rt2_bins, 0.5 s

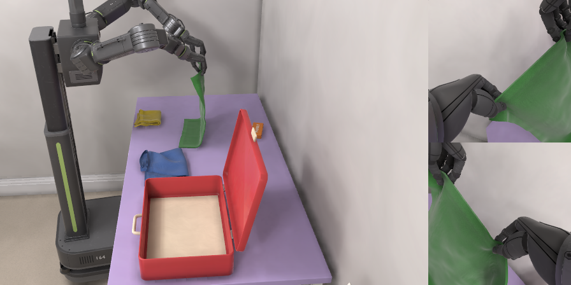R 556 -123 357, 22 2 -97, 97 6 22, 0, tips 12 35 105, 19 44 106, 2 42 107, -11 38 102, -23 40 92. L 591 58 357, 21 -8 -97, -91 34 -22, 0, tips 12 -37 103, 18 -47 106, 3 -44 105, -10 -38 103, -23 -40 92. Base. Camera 166 -1968 1097, 21 84 -51, 97 -24 0

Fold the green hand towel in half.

0 173 120 91 128 120 128 254 128 128 128 128 128 128 128 128 128 128 128 128 128 128 128 173 120 91 125 121 128 255 128 128 128 128 128 128 128 128 128 128 128 128 128 128 128 128 128 128
